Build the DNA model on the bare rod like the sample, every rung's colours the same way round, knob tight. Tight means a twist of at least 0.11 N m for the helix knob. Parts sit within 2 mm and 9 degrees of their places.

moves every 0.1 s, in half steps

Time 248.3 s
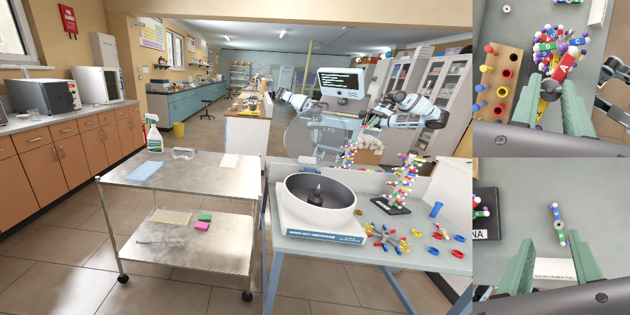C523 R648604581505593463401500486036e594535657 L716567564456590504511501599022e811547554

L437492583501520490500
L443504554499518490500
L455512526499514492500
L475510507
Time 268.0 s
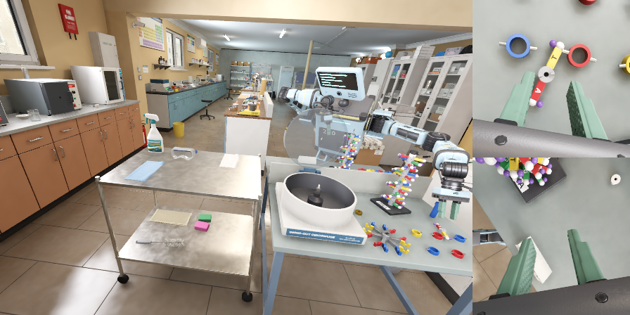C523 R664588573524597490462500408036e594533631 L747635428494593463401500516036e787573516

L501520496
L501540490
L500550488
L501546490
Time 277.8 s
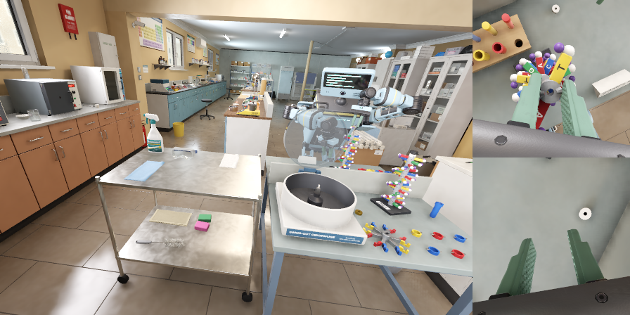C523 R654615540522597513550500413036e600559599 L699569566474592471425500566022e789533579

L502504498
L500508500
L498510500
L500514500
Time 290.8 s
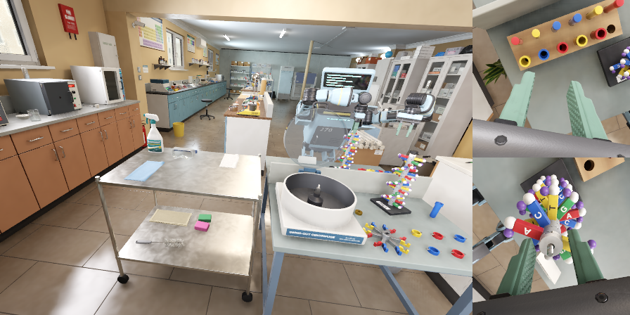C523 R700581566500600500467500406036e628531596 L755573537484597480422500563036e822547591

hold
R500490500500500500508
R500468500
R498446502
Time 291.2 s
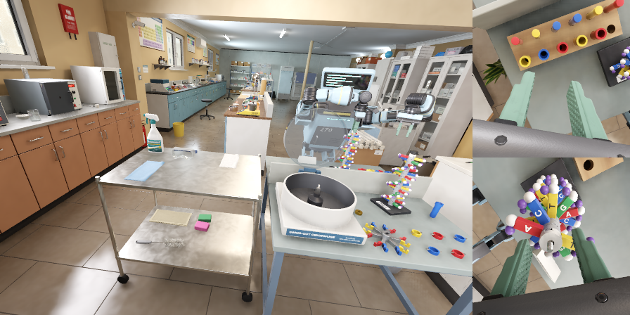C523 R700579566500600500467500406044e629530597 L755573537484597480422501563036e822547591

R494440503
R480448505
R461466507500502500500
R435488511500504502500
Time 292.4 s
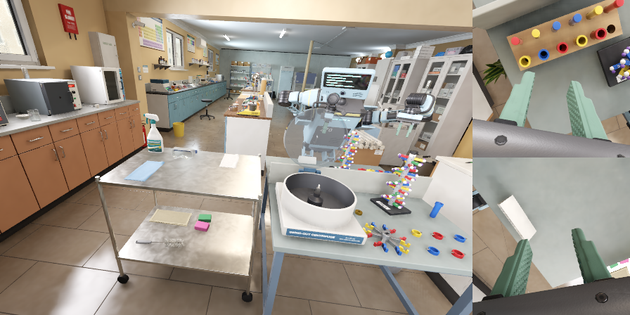C523 R651587572495600502466500406044e589539614 L755573537484597480422500563036e822547591

R399572512500496500500e431550558
R399574512500496500500
R400574509500496498500
R402574509500496498500
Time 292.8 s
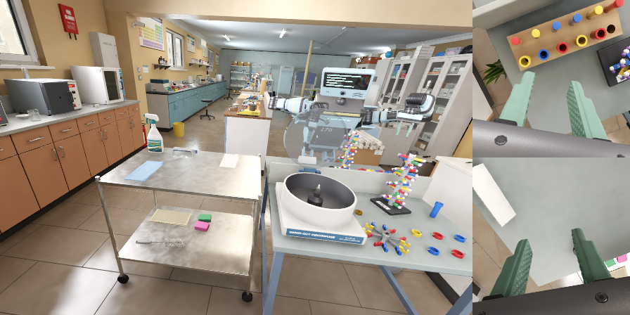C523 R629602575496600502469500405044e575551627 L755573537484597480422500563036e822547591

R401574511500496498500
R401576511498494498500
R402578509498494498500e470540565
R407578511498496498500e478530560
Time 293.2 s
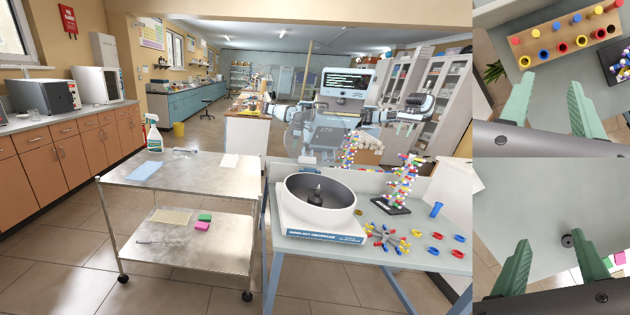C523 R608619577498600501473500404044e567561641 L755573538484597480422500563036e822547591

R411576510500496498500
R420570509500496498500
R438560506498496498500
R460544503
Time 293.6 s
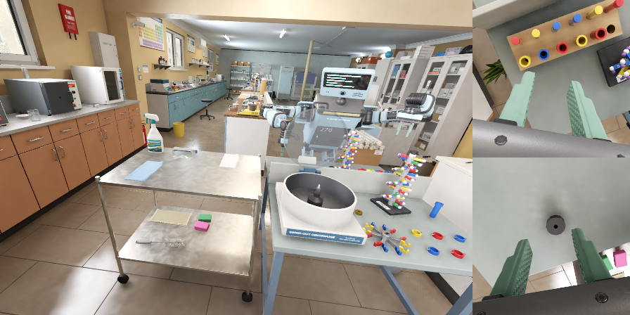C523 R591634579500600500476500403044e564567650 L755573537484597480422500563036e822547591

R482522500
R496504501
R500498500
hold
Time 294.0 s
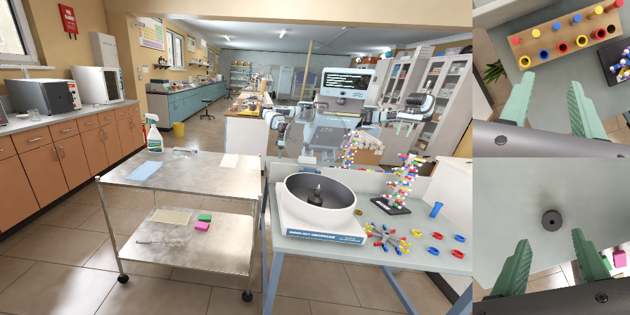C523 R589637579500600500476500403044e564568651 L755573537484597480422500563036e822547591

R500508500
R500528500
R500544500
R500552498
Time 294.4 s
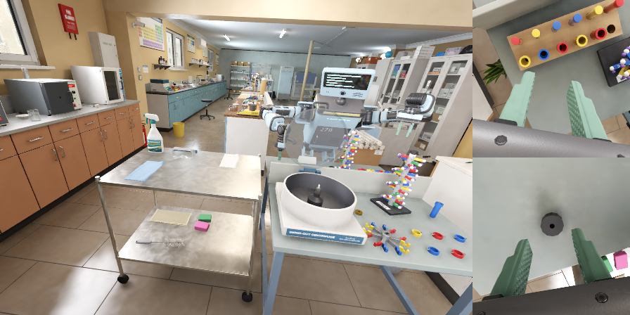C523 R589642579500600500476500403044e564569650 L755573537484597480422501563036e822547591

R500548498
R500542500
R500534502
R500526500
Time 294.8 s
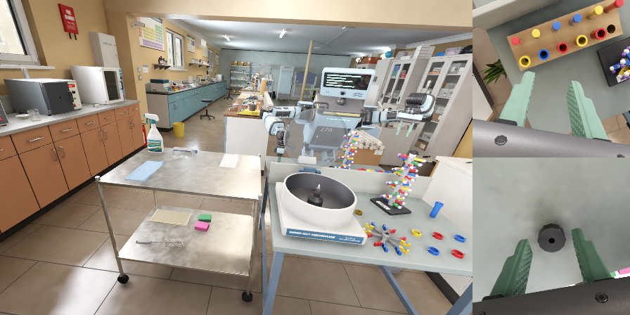C523 R589651579500600500476500403044e564571648 L755573537484597480422501563036e822547591

R500518500
R500510498
R500504500
hold
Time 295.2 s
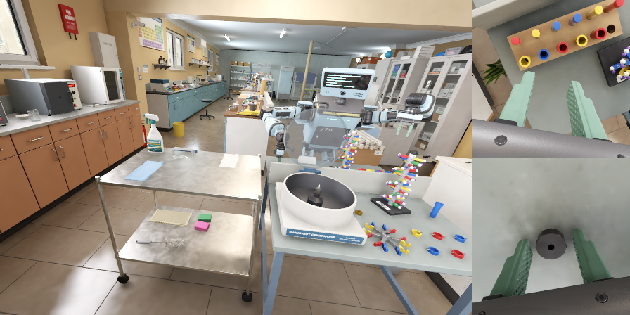C523 R589654579500600500476500403044e565572648 L755573537484597480422501563036e822547591

hold
R500500500
hold
R500500500500500500460
R500500500500500500460
R500500500500500500460
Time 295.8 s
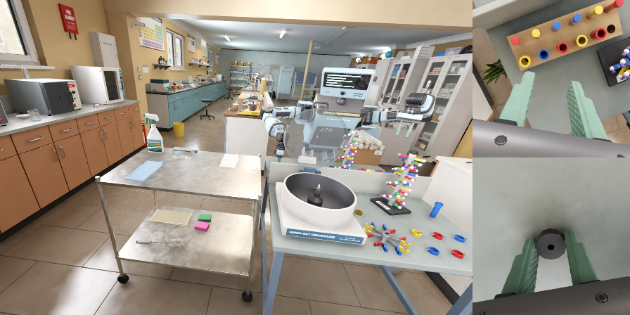C523 R589654579500600500476500403029e565572648 L755573537484597480422500563036e822547591

R500500500500500500490
R500490500500500500490
R500466500500500500490e499484504
R506448499
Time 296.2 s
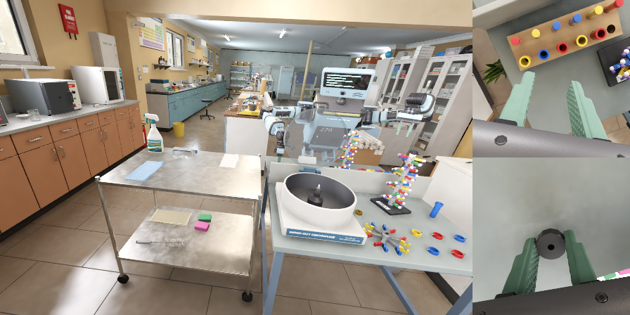C523 R589649579500600500476500403028e564571648 L755573537484597480422501563036e822547591

R520444499500500498500
R542446500500498498500
R564440499500496498500
R585432499500496498500
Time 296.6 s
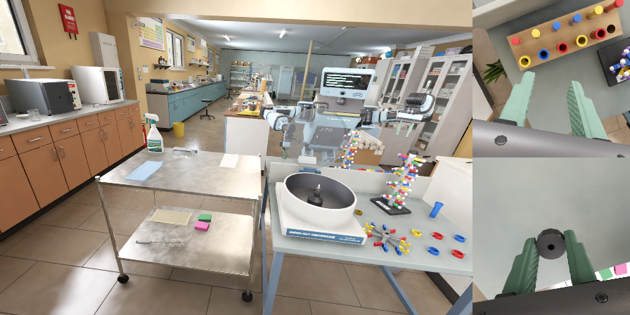C523 R600637579501600499478499403028e565568648 L755573537484597480422501563036e822547591

R595430499501496496500
R599426501501496496500
R599428501501496496500e520466451
R599428499500496498500e523460446
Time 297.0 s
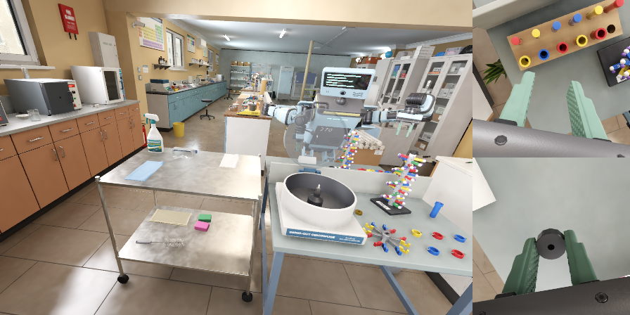C523 R618623579503600500480500402028e567562640 L755573537484597480422501563036e822546591

R599428499500494498500e530456441
R599430501500494498500
R599430501500494498500
R599428503
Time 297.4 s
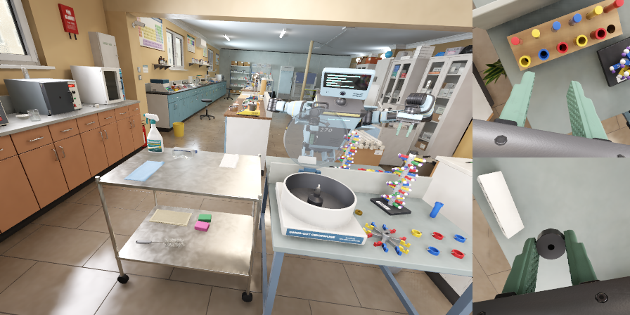C523 R639608579504600499484500401028e575553627 L755573537484597480422501563036e822547591

R601428502500494500500
R599430503502494500500e563444441
R597430503502494500500e571440446
R599428503500494502500
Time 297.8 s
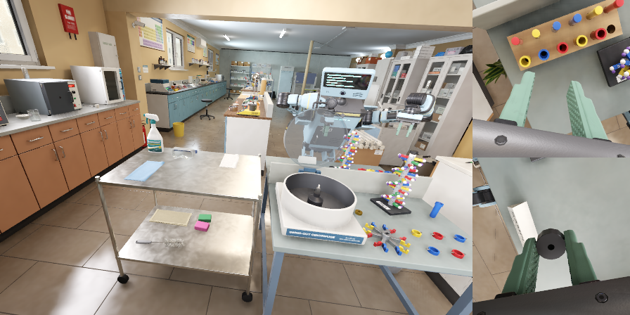C523 R663590580503600500488500401028e589541614 L755573537485597480422501563036e822546591

R600432505501494504500
R600432505501496504500
R601434502501500504500e596444467
R601440498501506504500e599448474
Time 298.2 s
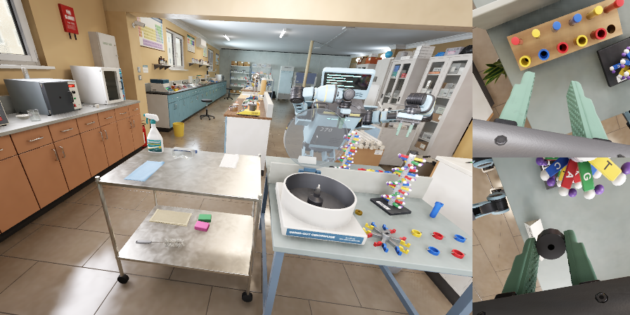C523 R685576581500600500490500401028e608530605 L755573537485597480422501563036e822546591

R596452491500514502500e596460479
R585468484500518500500e582476483
R562486478500516498500e561486488
R539498477500512498500
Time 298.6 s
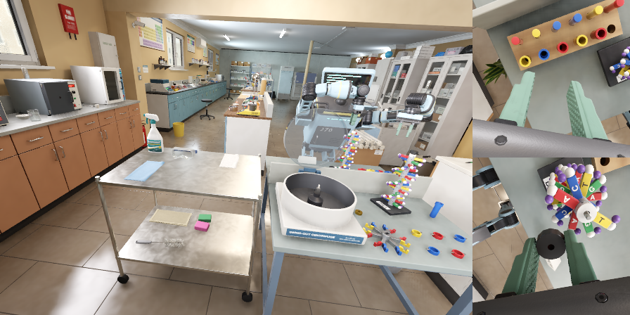C523 R700570578499600501479500402028e627523601 L755573537484597480422501563036e822547591

R518502485
hold
hold
hold
hold
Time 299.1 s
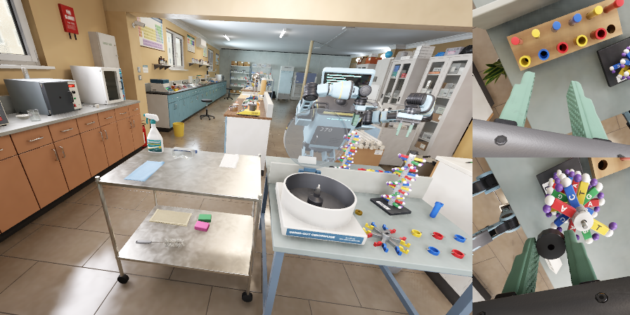C523 R702571576500600500477500403028e629523600 L755573537484597480422501563036e822546591

R494500485
R490500469
R489502461
R491504463
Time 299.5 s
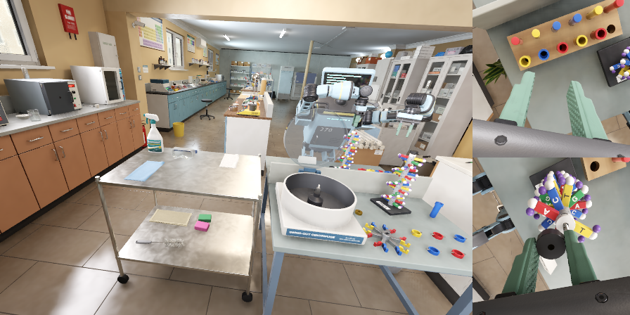C523 R700571570500600501477500403028e629525599 L755573537484597480422501563036e822547591

R494506473
R495508480
R497508490
R499508496
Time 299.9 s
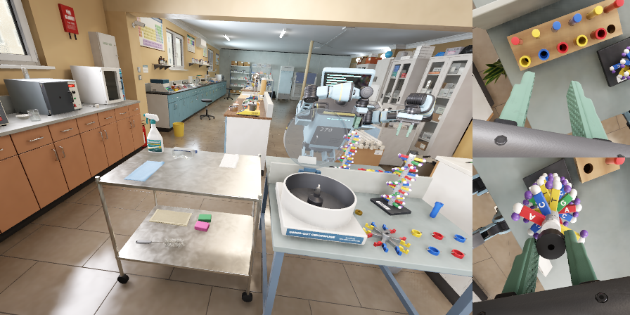C523 R700572566500600500477500403028e630527598 L755573537484597480422501563036e822547591

R500510500
R500510500
R500508500
R500508500
R500510500
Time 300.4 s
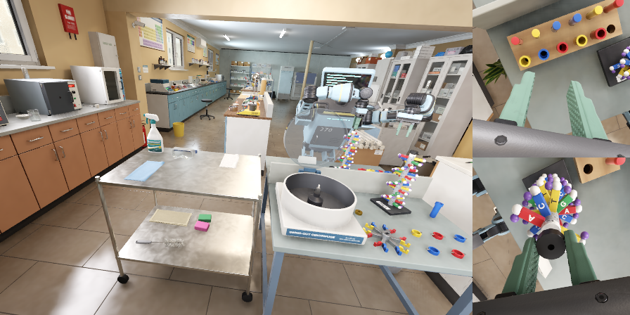C523 R700574566500600500477500403028e629527598 L755573538484597480422501563036e822546591

R500510500500500500500
hold
hold
R500496500
R500484502
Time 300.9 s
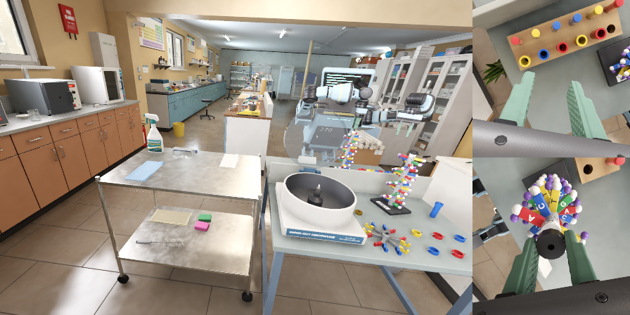C523 R700574566500600500477500403028e629527598 L755573538484597480422501563036e822547591

R504482512
R505490525
R506496531
R508498529
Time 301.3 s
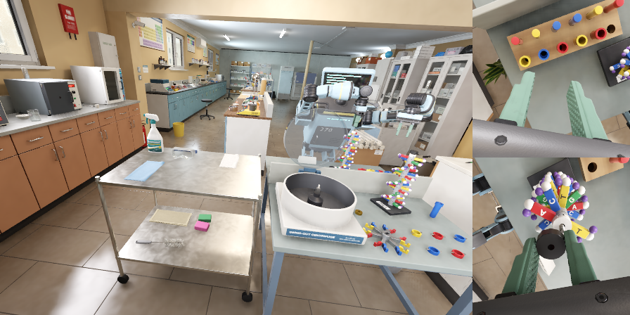C523 R701571571500600500477500403028e629526599 L755573538484597480422500563036e822546591

R508500529
R508500529
R504498518
R501498506e501492506
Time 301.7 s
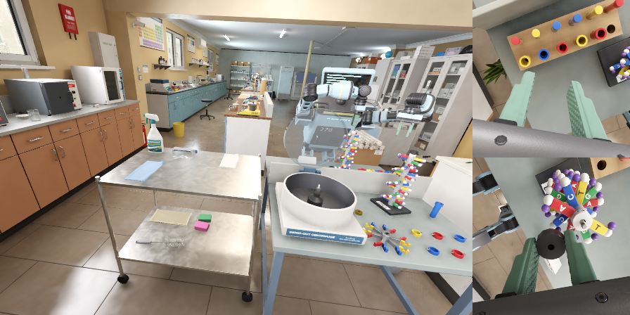C523 R702571576500600500477500403028e629524600 L755573537484597480422500563036e822546591

R500500500
hold
R500500498
R496500484
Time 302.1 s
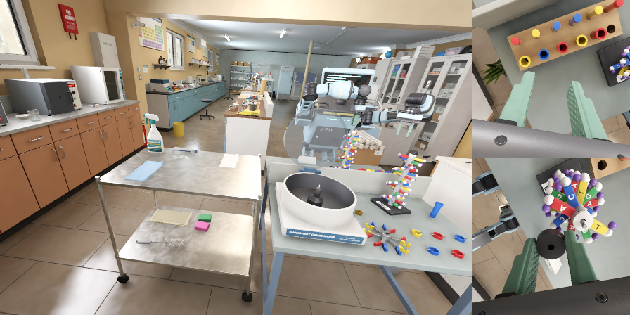C523 R702571576500600500477500403028e629524601 L755573537484597480422500563036e822547591

R494502471
R491504463
R491504463
R494506471
